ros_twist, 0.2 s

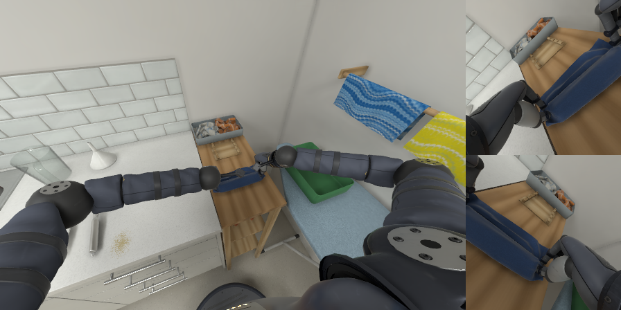R 519 -301 926, 0 0 -100, 100 7 0, 0, tips 15 37 125, 17 51 126, 6 44 63, -10 41 57, -22 41 51. L 521 -91 926, 0 -1 -100, -99 15 0, 0, tips 15 -37 125, 17 -51 126, 7 -44 65, -10 -40 58, -21 -40 53. Base. Head -20 46. Camera 125 -28 1511, 66 -24 -72, -34 -94 0

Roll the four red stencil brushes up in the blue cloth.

right_twist: {linear: {x: -0.004, y: -0.004, z: 0.004}, angular: {x: 0.00, y: 0.00, z: 0.00}}
right_gripper: {position: 0.000}
right_thumb: {thumb_x: 0.000, thumb_y: 0.000, thumb_z: 0.000}
right_index: {index_x: 0.000, index_y: 0.000, index_z: 0.000}
right_middle: {middle_x: 0.000, middle_y: 0.000, middle_z: 0.000}
right_ring: {ring_x: 0.000, ring_y: 0.000, ring_z: 0.000}
right_little: {little_x: 0.000, little_y: 0.000, little_z: 0.000}
left_twist: {linear: {x: -0.007, y: 0.002, z: -0.005}, angular: {x: 0.00, y: 0.00, z: 0.00}}
left_gripper: {position: 0.000}
left_thumb: {thumb_x: 0.000, thumb_y: 0.000, thumb_z: 0.000}
left_index: {index_x: 0.000, index_y: 0.000, index_z: 0.000}
left_middle: {middle_x: 0.000, middle_y: -0.005, middle_z: -0.005}
left_ring: {ring_x: 0.000, ring_y: 0.000, ring_z: 0.000}
left_little: {little_x: 0.000, little_y: 0.000, little_z: 0.000}
cmd_vel: {linear: {x: 0.000, y: 0.000}, angular: {z: 0.00}}
head: {pan: 0.00, tilt: 0.00}
